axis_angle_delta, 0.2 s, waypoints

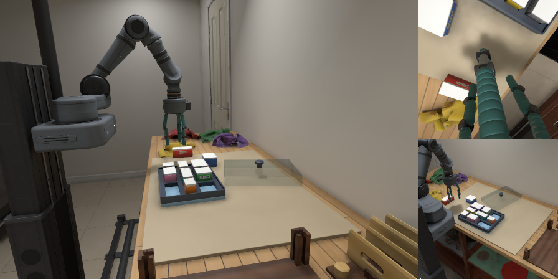R 405 226 121, 0 -2 -100, -34 -94 1, 75. Base. Camera 356 -935 396, 17 96 -23, 98 -18 -3

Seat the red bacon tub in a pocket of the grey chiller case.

position: 1.1 5.2 -0.4; rotation: 0.10 -0.01 0.99 7.8
